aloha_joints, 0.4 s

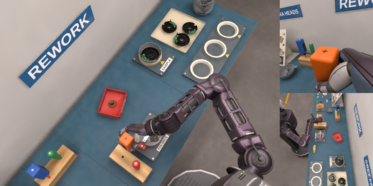R joints 88 36 -75 123 57 -58 107, 465 78 250, -4 74 -67, 100 8 3, 36, tips 13 15 105, 17 64 105, 4 64 106, -11 63 102, -23 64 92. Torso joints 586. Base. Camera 254 180 1177, 31 -29 -91, -76 -65 -4
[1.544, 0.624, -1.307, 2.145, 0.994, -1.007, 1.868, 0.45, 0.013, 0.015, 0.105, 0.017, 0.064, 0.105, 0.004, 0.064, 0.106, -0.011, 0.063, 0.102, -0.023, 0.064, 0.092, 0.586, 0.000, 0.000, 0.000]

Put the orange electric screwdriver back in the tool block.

[1.550, 0.503, -1.346, 2.053, 0.929, -1.016, 1.913, 0.27, 0.014, 0.041, 0.098, 0.017, 0.051, 0.103, 0.004, 0.056, 0.103, -0.011, 0.060, 0.101, -0.022, 0.064, 0.092, 0.585, 0.000, 0.000, 0.000]
